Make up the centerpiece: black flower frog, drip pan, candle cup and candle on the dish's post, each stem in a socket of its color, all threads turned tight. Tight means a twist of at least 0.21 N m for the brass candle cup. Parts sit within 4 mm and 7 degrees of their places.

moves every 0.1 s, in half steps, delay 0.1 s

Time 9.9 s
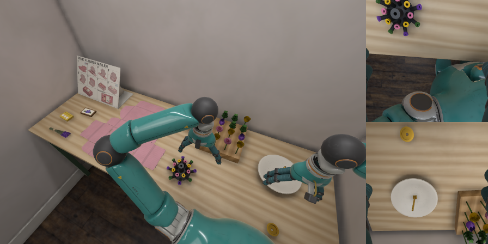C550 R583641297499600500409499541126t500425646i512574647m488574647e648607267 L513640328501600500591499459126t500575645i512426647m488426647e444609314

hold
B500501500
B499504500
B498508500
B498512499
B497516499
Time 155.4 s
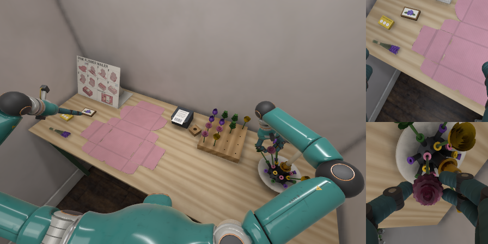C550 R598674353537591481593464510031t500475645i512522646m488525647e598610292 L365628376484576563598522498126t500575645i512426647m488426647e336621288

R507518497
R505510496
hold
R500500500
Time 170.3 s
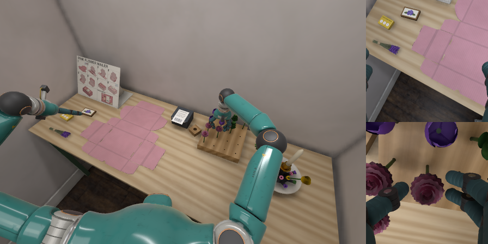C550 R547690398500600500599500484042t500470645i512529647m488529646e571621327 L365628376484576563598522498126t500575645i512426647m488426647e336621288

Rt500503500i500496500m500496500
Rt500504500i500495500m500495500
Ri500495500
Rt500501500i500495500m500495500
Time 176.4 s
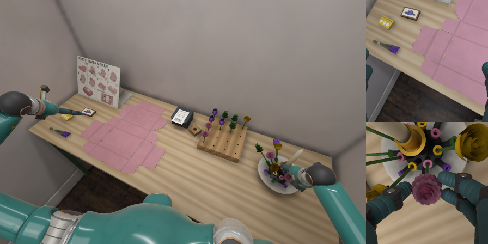C550 R613682323518591537559520421031t500474645i512520647m488524647e603632226 L365628376484576563598522498126t500575645i512426647m488426647e336620287

hold
hold
hold
hold
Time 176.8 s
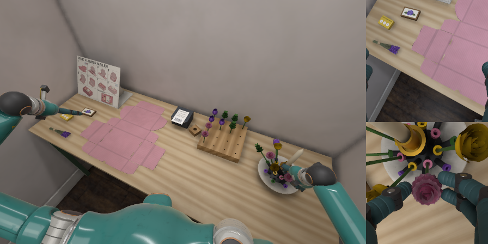C550 R613682323518591537559520422031t500474645i512520647m488524647e603632226 L365628376484576563598522498126t500575645i512426647m488426647e336620287

hold
Rt500502500
R498498499t500501500i500499500m500499500
Rt500499500i500501500m500501500
R498498499t500497500i500503500m500503500
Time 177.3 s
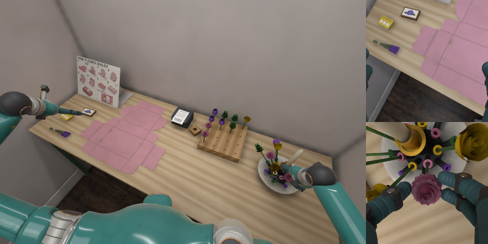C550 R613682322518591537559520422032t500473645i512521647m488524647e603632226 L365628376484576563598522498126t500575645i512426647m488426647e336620287

R498486496t500496500i500504500m500504500
R495472489t500495500i500507500m500506500
R487452484t500495500i500510500m500507500
R477440487497498501500
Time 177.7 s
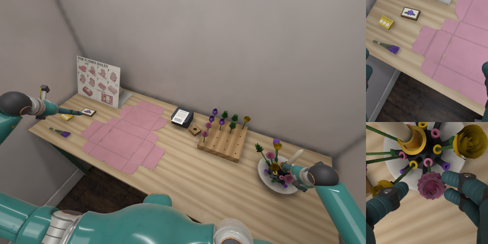C550 R612677321518591537559520421042t500469645i512526647m488529647e602632225 L365628376484576563598522498126t500575645i512426647m488426647e336620287

R457448517494494501500e514486536
R438464552490490500500e527468574
R424478579487488501500
R419486590487488501500
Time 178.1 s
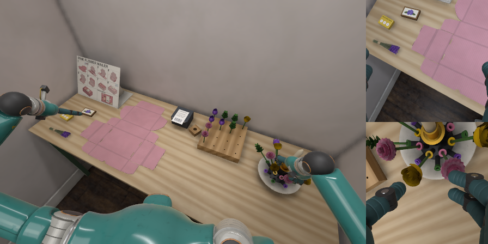C550 R601667327517593533563516424049t500466645i512533647m488533647e605629232 L365629376484576563597522498126t500575645i512426647m488426647e336621288

R416492593487486501500
R416494593487484501500
R418496594486482503500
R418498594486482503500e468448631
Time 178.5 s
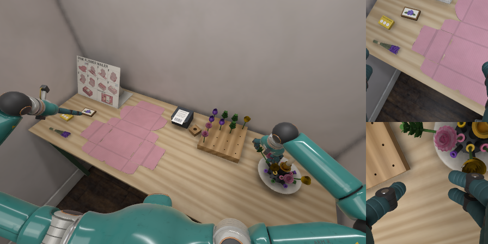C550 R581666349512596523572508431050t500466645i512533647m488533647e606613267 L365628376484576563597522498126t500575645i512426647m488426647e336621288

R420500595486482503500
R420498595488482504500
R418502594487480505500
R418502594488482504500
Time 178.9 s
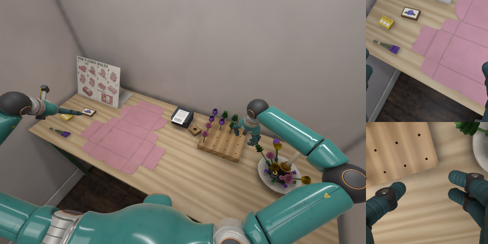C550 R565666367508599515579503439050t500466645i512533647m488533647e598606288 L365628376484576563597522498126t500575645i512426647m488426647e336621288

R420504595488482504500
R420506595489482505500
R420510595489484505500
R421512594491486503500
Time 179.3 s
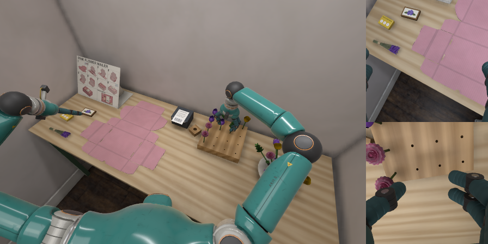C550 R548667387503600506587501450050t500466645i512533647m488533647e581605313 L365628376484576563597522498126t500575645i512426647m488426647e336621288

R428518587492486504500e393532582
R440522573495488504500e400534564
R464520545498494503500
R485514519499498502500
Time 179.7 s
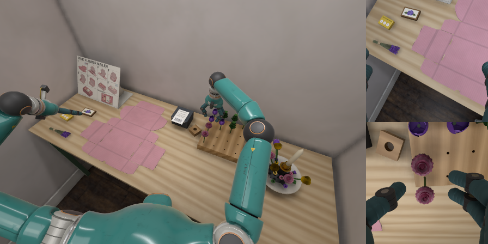C550 R533671403500600500591500459050t500466645i512533647m488533647e559612331 L365628376484576563597522498126t500575645i512426647m488426647e336621288

R499506504
hold
hold
hold
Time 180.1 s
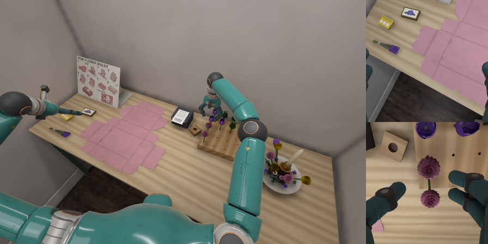C550 R532673404500600500591500459050t500466645i512533647m488533647e555615333 L365628376484576563598522498126t500575645i512426647m488426647e336621288

R502508501t500503500i500497500m500496500
R502518501t500506499i500494499m500495499
R502530501501500498500t500503500i500497500m500497500
R503534502t500508499i500493499m500494499
R502538501t500499500i500501500m500500501
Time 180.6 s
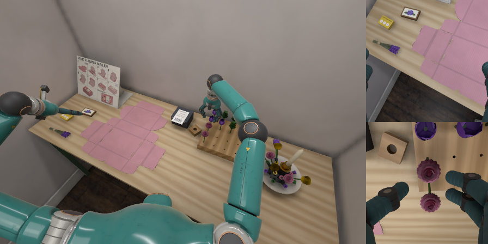C550 R533676405500600500591500459042t500470645i512529646m488529646e556616333 L365628376484576563598522498126t500575645i512426647m488426647e336621288

R500542500m500501500
R500540500t500496501
R502538501m500501500
R500530500
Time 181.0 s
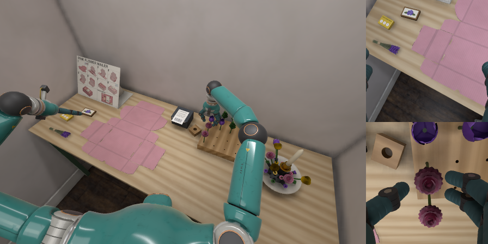C550 R533685405500600500591500459042t500470645i512529646m488529646e557620334 L365628376484576563598522498126t500575645i512426647m488426647e336621288

R500522500
R500512500
hold
hold
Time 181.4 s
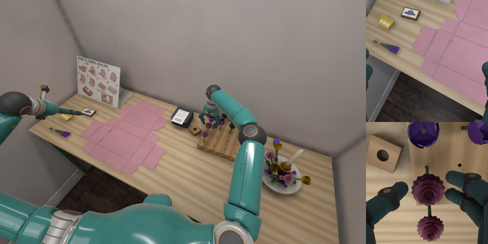C550 R533690405500600500591500459043t500469646i512529646m488529647e557623334 L365628376484576563598522498126t500575645i512426647m488426647e336621288

hold
Rt500505500i500495500m500495500
hold
Rt500505500m500495500
Rt500501500i500496500m500499500
Ri500496500
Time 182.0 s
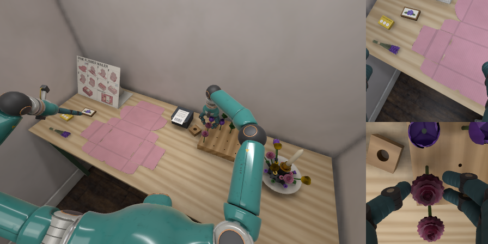C550 R533690405500600500591500459036t500473646i512525646m488526647e557623334 L365628376484576563598522498126t500575645i512426647m488426647e336621288

Ri500496501
Ri500496500
Ri500499500
Rt500505499i500498499m500497499
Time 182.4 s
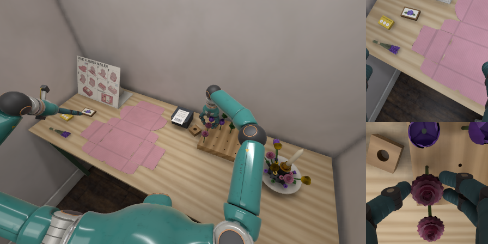C550 R533690405500600500591500459034t500473646i512521647m488526647e557623334 L365628376484576563598522498126t500575645i512426647m488426647e336621288

hold
R500492500
R500476500i500498499m500497499
R500450500e492472497
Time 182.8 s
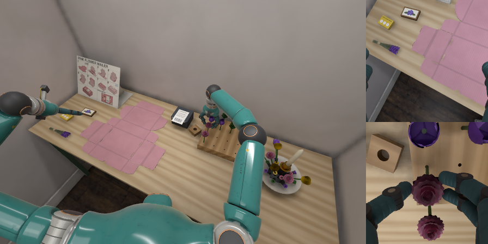C550 R533689405500600500591500459032t500474646i512521647m488525646e557622334 L365628376484576563598522498126t500575645i512426647m488426647e336621288

R500420500e487458494
R515406493
R542414481
R572424469
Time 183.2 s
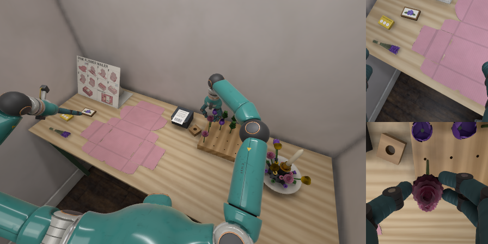C550 R535672404500600501591500459032t500474646i512521646m488525646e556615332 L365629376484576563598522498126t500575645i512426647m488426647e336621288

R593430460
R600432457
R603434457499498502500e554470450
R604438455501494503500
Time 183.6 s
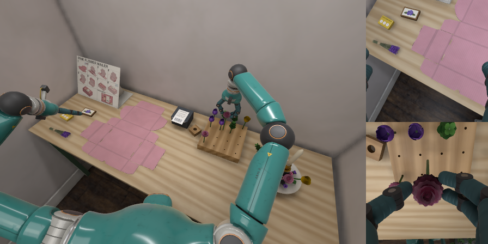C550 R558655394500600501591500459031t500475645i512521646m488525646e571606321 L365628376484576563598522498126t500575645i512426647m488426647e336621288

R606440452502490504500
R607446450503486507500
R607450450504482508500
R608456448504480508500
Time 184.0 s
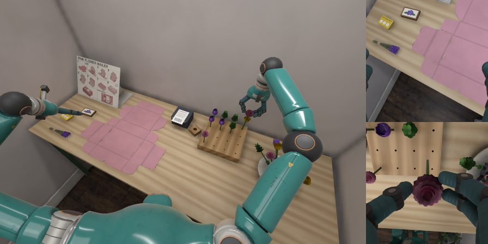C550 R578644385496600503594505467031t500475645i512521646m488525646e580604312 L365628376484576563598522498126t500575645i512426647m488426647e336621287

R608462446506478509500e533496455
R607472443508476510500e531496458
R608480438509476511500
R607492433509474511500
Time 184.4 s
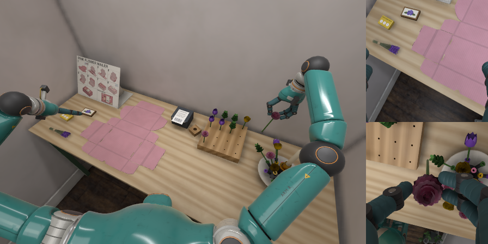C550 R601637374488599506598513483031t500475645i512521646m488525646e588603303 L365629376484576563598522498126t500575645i512426647m488426647e336621288

R602504429509474511500
R600518426510474510500
R594528424512474511500
R587542424513474509500
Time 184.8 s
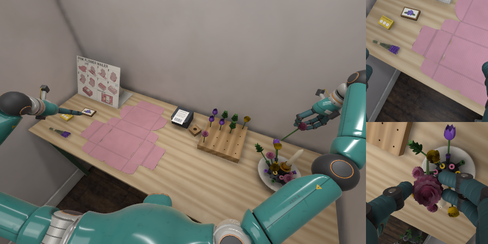C550 R623638358478597511598522503031t500475645i512521646m488525646e595607295 L365628376484576563598522498126t500575645i512426647m488426647e336621288

R579556424513474509500
R572568423512476508500
R562578424512478508500
R552584429511480505500
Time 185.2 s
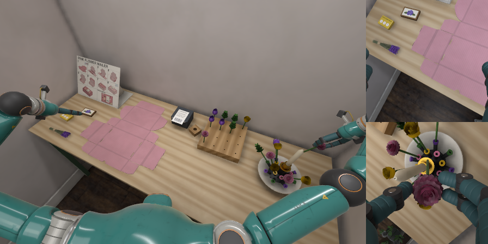C550 R641654340468593515593528525031t500475645i512521646m488525646e603616286 L365628376484576563598522498126t500575645i512426647m488426647e336621288

R539586440511484505500
R523572455508488503500
R510546475504494501500
R501522491502496501500
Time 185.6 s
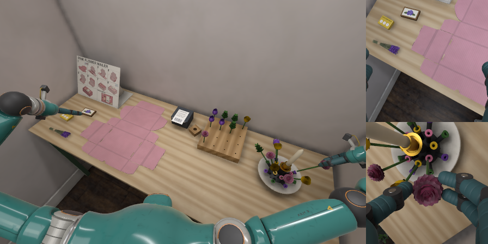C550 R647668330464592517589528535031t500475645i512521646m488525646e606621278 L366628376484576563598522498126t500575645i512426647m488426647e336621288

hold
R500502500500500500500
hold
hold
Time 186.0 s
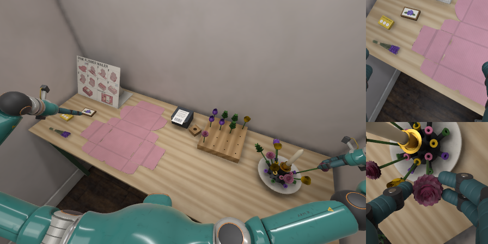C550 R647670329463591517589529536031t500475645i512521646m488525646e607622276 L365628376484576563598522498126t500575645i512426647m488426647e336621288

R499506502
R497512505
R495516504503500499500
R495520504503502499500
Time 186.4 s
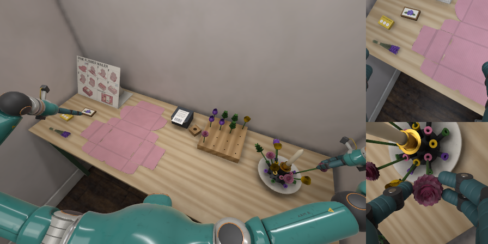C550 R646671330464591518589529536031t500475645i512521646m488525646e607622276 L365628376484576563598522498126t500575645i512426647m488426647e336621288

R493522503503502499500
R491522506
R492518504
R495514504
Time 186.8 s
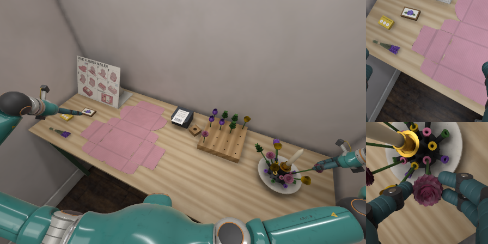C550 R645676331464591520589528536031t500475645i512521646m488525646e608622272 L365628376484576563598522498126t500575645i512426647m488426647e336621288

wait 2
R500500500
hold
R500502500
R497506501
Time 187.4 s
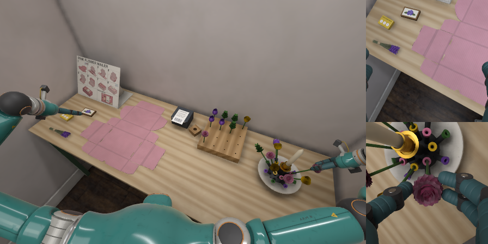C550 R644677331464591520589528536031t500475645i512521646m488525646e608622272 L365628376484576563598522498126t500575645i512426647m488426647e336621288

R496512502
R493518503
R491520503
R492518504
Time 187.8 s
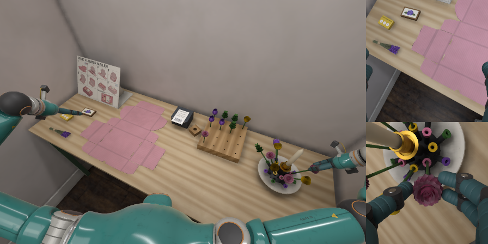C550 R643681332464591520589528536031t500475645i512521646m488525646e608622270 L365628376484576563598522498126t500575645i512426647m488426647e336621288

R495516504
hold
hold
hold
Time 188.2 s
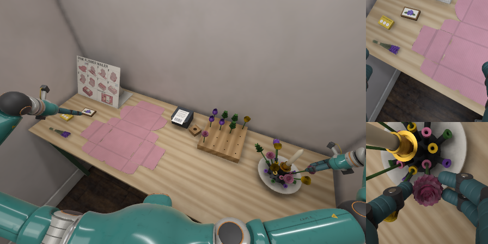C550 R642683332464591520589528536031t500475645i512521646m488525646e608623270 L365628376484576563598522498126t500575645i512426647m488426647e336621288

Rt500501500m500499500
R500498500t500499500i500499500m500499500
Rt500498500i500502500m500502500
R501496498t500497500i500503500m500503500
R505486496t500496500i500505500m500505500
R511472495t500494500i500509500m500507500
R518452495m500504500
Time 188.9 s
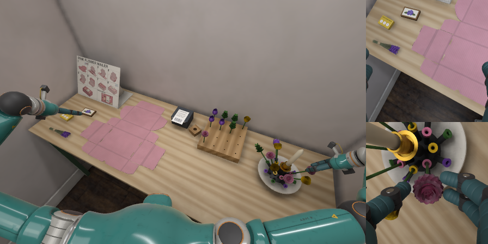C550 R643681332464591520589528536037t500472646i512524646m488528646e608623270 L365628376484576563598522498126t500575645i512426647m488426647e336621288

R520436499503500499500i500506500
R508430527510502500500
R490432556514502500500
R468440578517502500500
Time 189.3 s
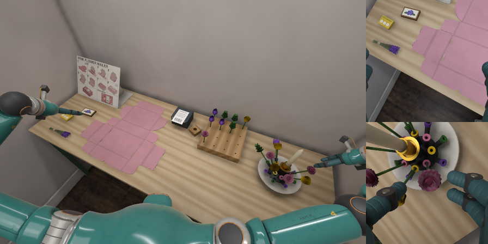C550 R646669333464591523590526536047t500467646i512531646m488531646e607622275 L365628376484576563597522498126t500575645i512426647m488426647e336621287

R451450585520502499500
R438462583524504500500
R426470580526504501500
R417480571526504501500
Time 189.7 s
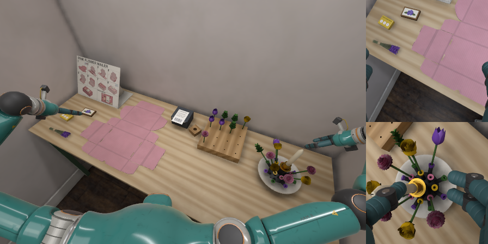C550 R634657353465585539590520538048t500467646i512532646m488531646e607619273 L365628376484576563597522498126t500575645i512426647m488426647e336621287

R409490566526504501500
R403500560528504502500
R401508556529504500500
R399512552529504500500
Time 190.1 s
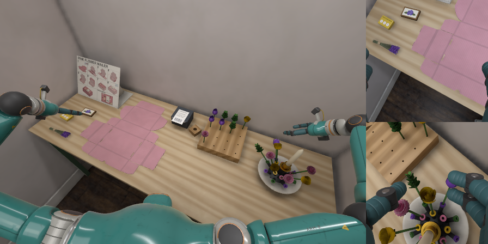C550 R617655366466577553591514539048t500467646i512532646m488531646e607617266 L365628376484576563597522498126t500575645i512426647m488426647e336621287

R398520549526504501500
R400528550526504501500
R402536551525504503500
R406546552523504501500
